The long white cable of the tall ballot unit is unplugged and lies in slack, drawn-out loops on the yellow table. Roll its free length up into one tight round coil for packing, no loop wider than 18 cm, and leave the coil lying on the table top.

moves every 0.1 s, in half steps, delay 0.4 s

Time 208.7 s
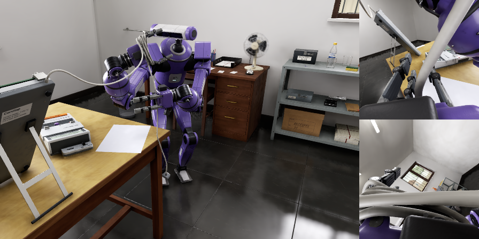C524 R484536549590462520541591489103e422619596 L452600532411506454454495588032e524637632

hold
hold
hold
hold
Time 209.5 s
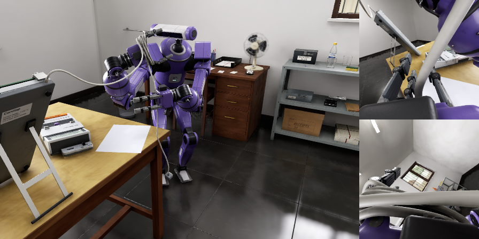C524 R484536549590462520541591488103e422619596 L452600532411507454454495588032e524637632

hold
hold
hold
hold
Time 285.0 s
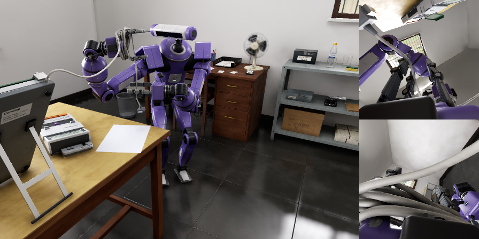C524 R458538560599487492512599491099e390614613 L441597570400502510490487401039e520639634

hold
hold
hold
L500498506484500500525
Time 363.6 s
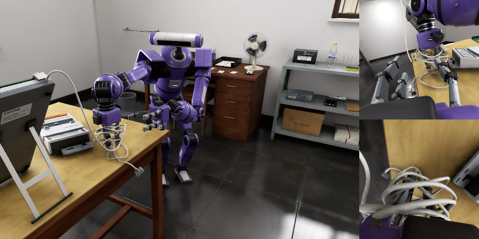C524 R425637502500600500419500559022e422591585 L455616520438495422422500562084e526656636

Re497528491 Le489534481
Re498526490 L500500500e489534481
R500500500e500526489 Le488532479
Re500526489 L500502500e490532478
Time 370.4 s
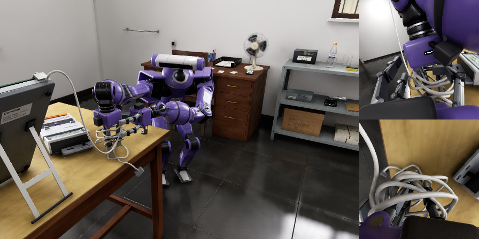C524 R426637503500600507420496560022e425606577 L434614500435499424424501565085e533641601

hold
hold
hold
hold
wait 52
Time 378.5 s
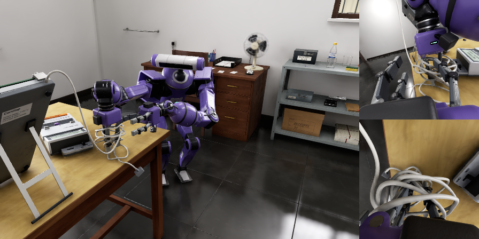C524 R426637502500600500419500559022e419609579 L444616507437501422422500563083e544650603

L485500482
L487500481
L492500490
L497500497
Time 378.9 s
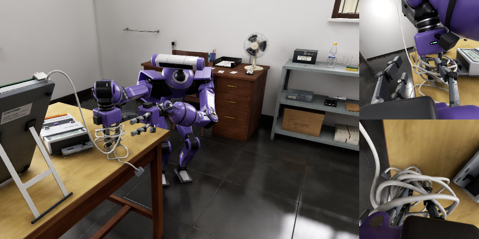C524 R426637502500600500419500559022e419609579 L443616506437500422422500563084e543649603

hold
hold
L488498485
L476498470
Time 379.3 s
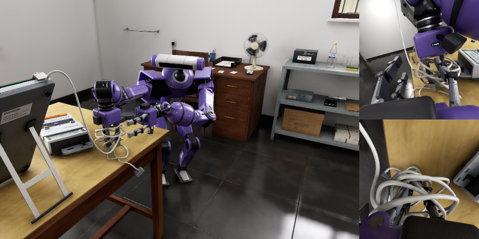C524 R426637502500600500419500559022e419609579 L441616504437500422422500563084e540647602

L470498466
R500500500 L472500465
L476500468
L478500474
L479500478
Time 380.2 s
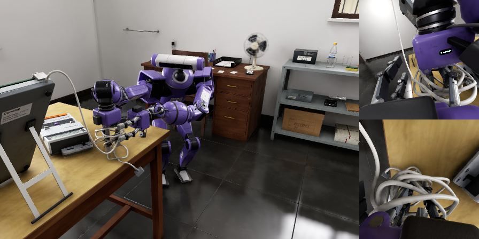C524 R426637502500600500419500559022e419609579 L433615493437500422422500563084e527636601

hold
hold
Le506490498
Le509482497
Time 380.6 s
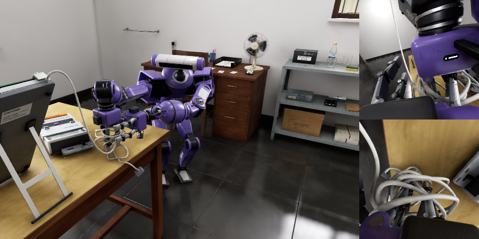C524 R426637502500600500419500559022e419609579 L431615490437500422422501563084e523631601

L500498500e511478496
Le509478495
L497500497
L492500490
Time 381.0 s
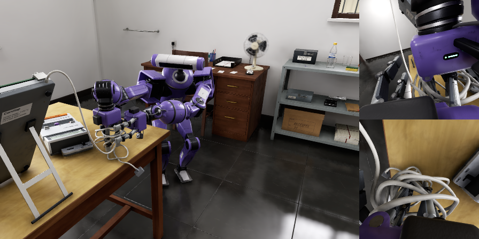C524 R426637502500600500419500559022e419609579 L431615490437500422422500563084e524631601

L487500488
L487500488
L492498490
hold
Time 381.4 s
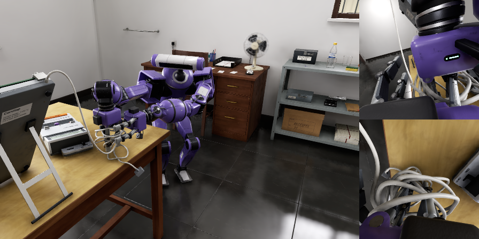C524 R426637502500600500419500559022e419609579 L430615490437500422422500563084e525626601

hold
hold
L500506500
L499510498
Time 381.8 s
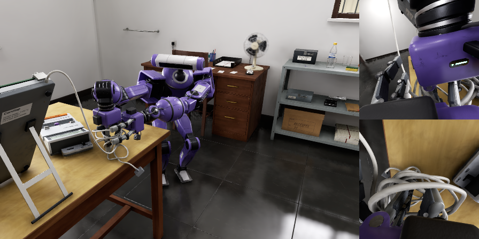C524 R426637502500600500419500559022e419609579 L428615487437500422422500563084e519621602

L499514498
L500514500
L503512501
L503506501
L508498510e528516494
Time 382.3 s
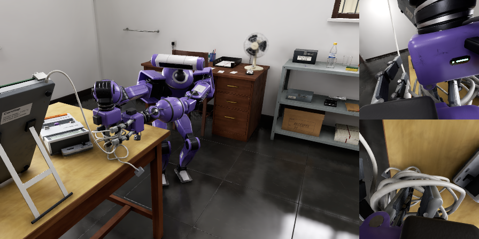C524 R426637502500600500419500559022e419609579 L428616487437500422422500563084e518622602

L516494522e549530488
L528492530e562540490
L528490535e561536492
L517494524
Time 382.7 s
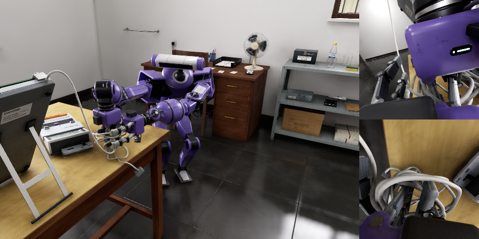C524 R426638502500600500419500559022e419609579 L429619487437501422422500563084e519624602

hold
hold
R498498501
L505498507
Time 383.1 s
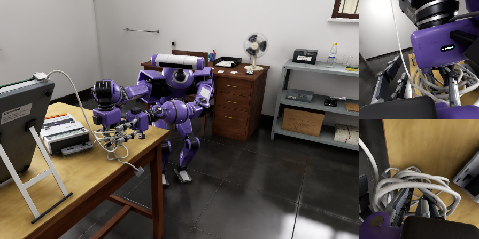C524 R426637502500600500419500559022e419609579 L433617493438501422422501562084e531631600

R500500500 L528498535
L555498563
L569496577
L566494580
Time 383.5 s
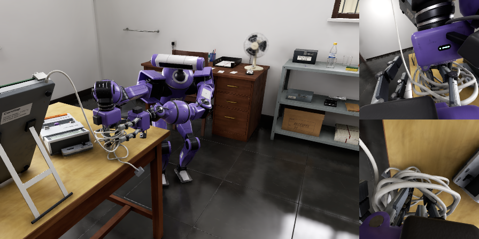C524 R426637502500600500419500559022e419609579 L434617494438501422422500563084e532632600

L560496576497500499500e585532516
L555498567496500495500e576520515
L534498545489502487500e554498508
R498498501500500500490 L514498520481502477500e532478501
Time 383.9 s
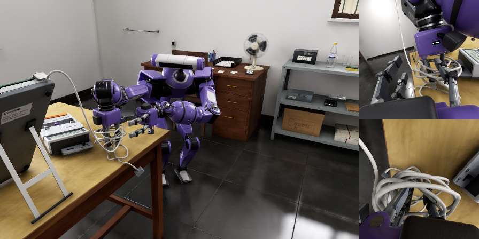C524 R426638502500600500419500559022e419609579 L444616506438501422422500562084e548641601

R497500499500498500486 L506494511477502472500e525466497
R498500501501494502500 L509492512478500470500e525466497
R500500500499490503500 L511490513478500470500e525464499
R499500498499488503500 L512490515477500472500e528462500
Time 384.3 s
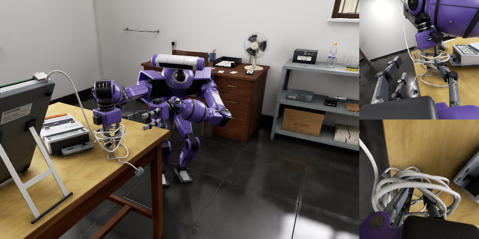C524 R426637502500600500419500559022e419609579 L455615520438500422422507562084e563646604

R497500497499486503500 L510490516477502472500e526462501
R497500497499484503500 L509494512478502470500e522464501
R495502498499482503500 L505494507476500470500e517464500
R495502498500478504500 L501498504477500472500
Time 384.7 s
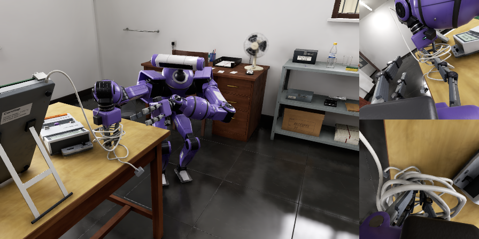C524 R425638502499600500417499556006e419609579 L457614523438501422426534558084e569639604

R496502495500476504500 L501500502477500472500
R496502495498474505500 L501502502477500472500
R494502496498474505500 L499504503477500472500
R493502494498472505500 L494504502479500472500
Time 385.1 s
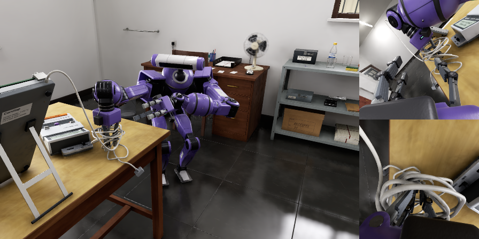C524 R424638502497600499411498545006e419609580 L459612526438500422437560550084e573631604

R495502493498470505500e492494503 L494506502479500472500
R495502493498470507500 L494506502476500470500
R495502493498468507500 L494508502476500470500
R495504491500468504500 L494508502477500472500
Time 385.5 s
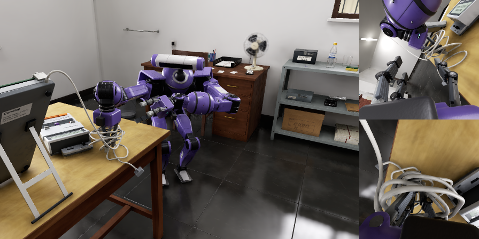C524 R423639501494600497404495527006e418609580 L459612526438500422452579538084e575626604

R493504492500468504500 L492510503477500472500
R495502493498468505500 L491510505479500472500e496468500
R497502492498468507500 L491508505477500472500e496470500
R497502492498468507500 L492508503477500472500e496476500
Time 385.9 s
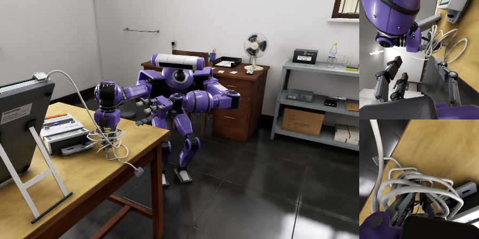C524 R423639499490599494401491504006e417609580 L457614526438500422472593522084e575620604

R497502492498468505500 L492514503477500472500e491480499
R495502493498468505500 L491510503475500473500
R497502492498470505500 L489510506475500473500
R499502492498470505500 L491512503475500473500
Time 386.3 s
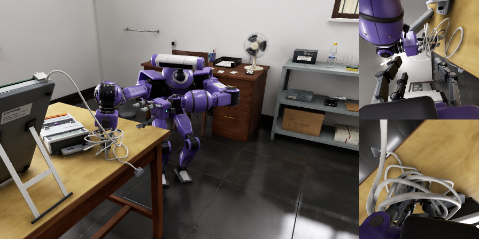C524 R421640497488599490403487480006e416610581 L456616527438500422493600505084e574615603

R497502492498472505500 L491512503475500473500
R495500493500474504500 L491510505476498475500
R498500494500476504500 L491508505476498475500
R502502493498476505500 L492510503476498475500
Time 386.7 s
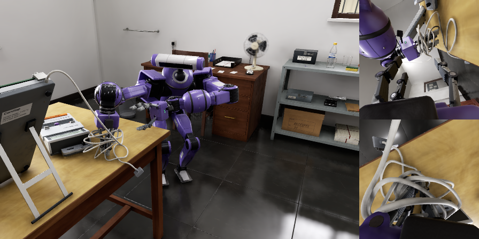C524 R421641496487598486411482457006e414610582 L454618528438499422514598487084e572611603

R500502494498478505500 L494510502473498474500e487482499
R500502496499480503500 L492508503473498474500e485478499
R499500496499482503500 L492506503476498475500e485480499
R499498496499486503500 L494506502476498475500e485482499
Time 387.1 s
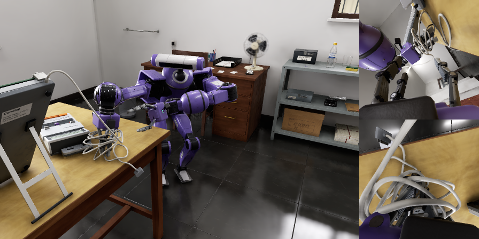C524 R420641494487597482423479440006e412611582 L452621529438496422534589469084e569608603

R501500497501488502500 L494506502474498475500
R501500497501490502500 L496506501474496475500
R500500500499494503500 L497504503475496473500
R500500500498496501500 L499502503475496473500
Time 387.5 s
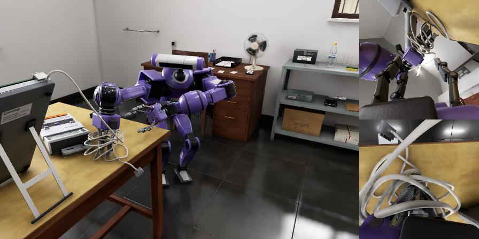C524 R420641493487597479434476429006e411611583 L450622529438493422551573454084e566604602

L498500501474496475500
L497502499474496475500e482476502
R500500500 L495500491476496475500
L489494487475496473500
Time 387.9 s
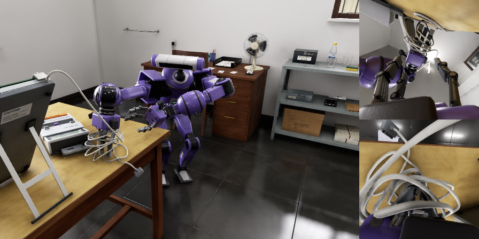C524 R420642492487597477439474425006e410611583 L449624530438491422564550443084e563601602

L482496479475494473500
L475494467476494475500
L462492454480496482500
L455488448487496488500e437504496
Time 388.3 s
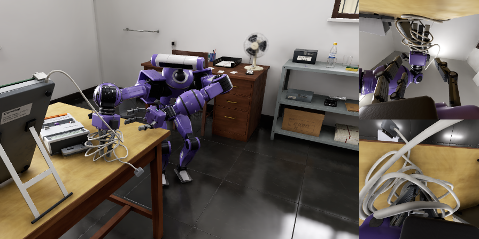C524 R420641492487596477440474424006e410611584 L449624529438487423574525437084e559596603

Re498496501 L470494464493498494500
hold
hold
hold
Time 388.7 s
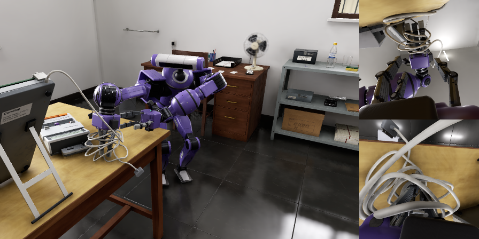C524 R420641492487596477440474424006e410611584 L443622522438485423578499438084e550595602

hold
hold
hold
L513506483498500501500
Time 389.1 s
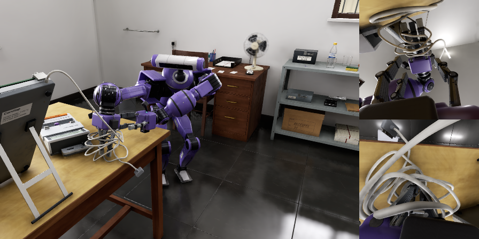C524 R420641492487596477440474425006e410611584 L439621518438484423579495438084e544595602

L524514468496500501500
L530520461495500504500
L529518464495502504500
L529518464495502504500
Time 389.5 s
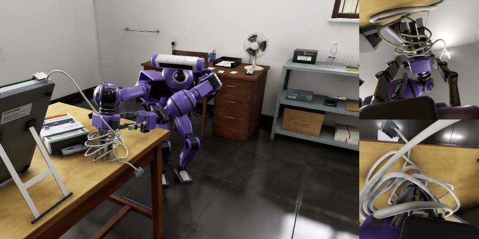C524 R420641492487596477440474424006e410611584 L439621517438484423579495438084e544595602

L527516464495500504500e505532496
L518512479e499516498
L504502494498500501500
L500502500
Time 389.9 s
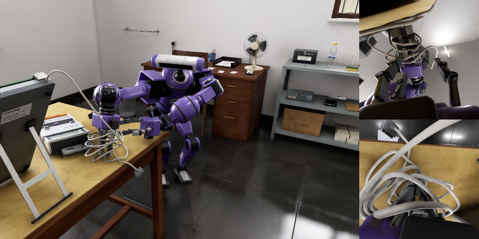C524 R420641492487596477440474424006e410611584 L446625509438480424578495438084e547603600

hold
L499498503500500500504
L488482515502500499500
L478470527505498496500
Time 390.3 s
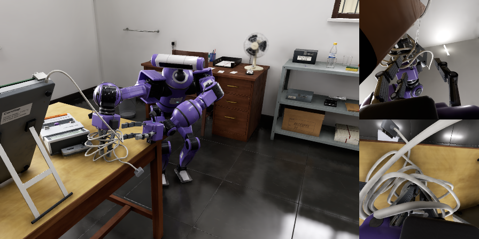C524 R420641492487596477440474424006e410611584 L449627505439478424578495438084e548607599

L469470533505498496500
L465474532
L460480525502500499500
L459484515e467484504
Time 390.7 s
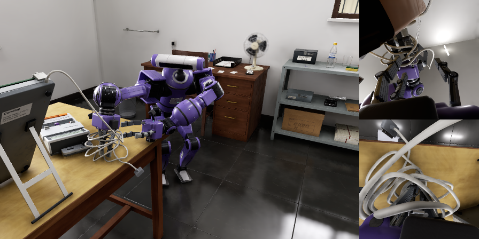C524 R420642492487597477440474424006e410611584 L447625507439479424578495438087e548606599

L462484501e463490503
L466486489
L471486479
R500500500 L471492474
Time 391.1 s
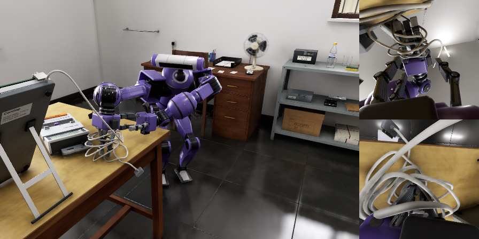C524 R420642492487597477440474424006e410611584 L439620513439481423579495439088e544599601

L477494472
L481496477500500500497
L487502483
L491508488502500499494
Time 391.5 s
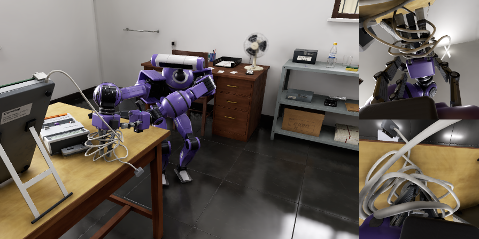C524 R420641492487596477440474424006e410611584 L432617510439481423579495439088e537599601

L497514491
L497516492501500497500
L497522492503500497500
L497524492505500496500
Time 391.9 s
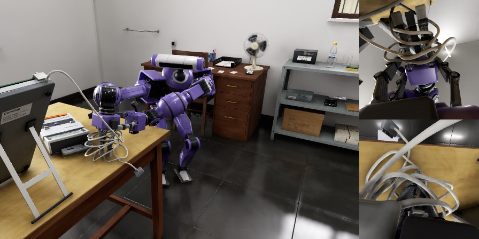C524 R420641492487597477440474424006e410611584 L428617505439481423579495438088e531602601

L498518494
hold
hold
hold
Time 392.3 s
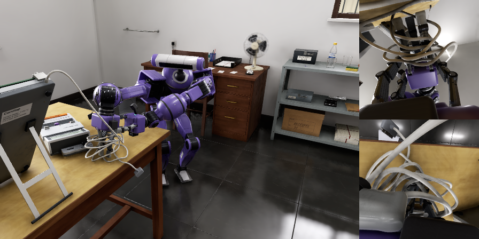C524 R420642492488597478439475424006e410611583 L428620504439483423579495439083e529604601

hold
hold
hold
hold
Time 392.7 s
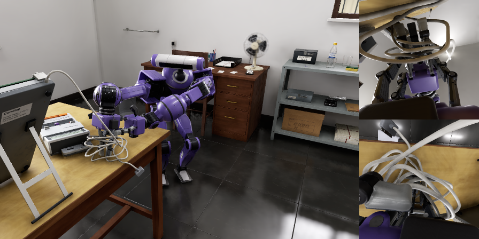C524 R420641492488597477440474424006e410611584 L427621503439485423579495438082e529605601

hold
hold
hold
L499506496503500497497
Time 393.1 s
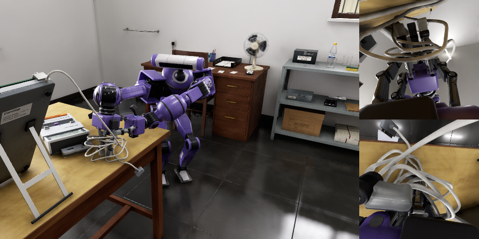C524 R420641492487596477440474424006e410611584 L427621503438485423579495438082e529605601

L496512495507500495496
L495516493507500495508
L495518493506498493500
L497518491506498493500
L494520489508500493500
